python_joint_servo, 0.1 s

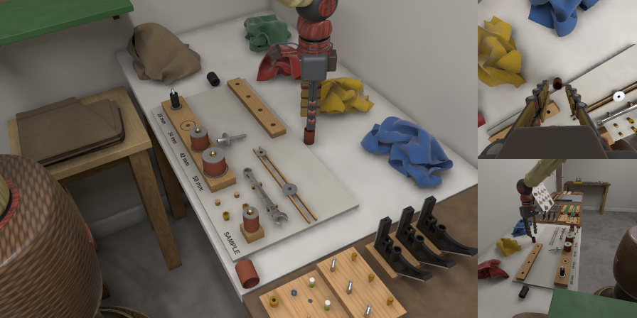R joints 2 40 22 64 0 54 28, 760 -26 82, 1 0 -100, -51 -86 0, 37. Torso joints 244. Base. Camera 310 -681 705, 27 67 -69, 90 -43 -7
arm.servo_j([0.038, 0.695, 0.376, 1.112, 0.001, 0.946, 0.497])
arm.gripper.move(0.037)
torso.move(0.244)
base.move(0.000, 0.000, 0.000)

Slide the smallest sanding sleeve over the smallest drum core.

arm.servo_j([0.038, 0.707, 0.385, 1.113, 0.002, 0.924, 0.496])
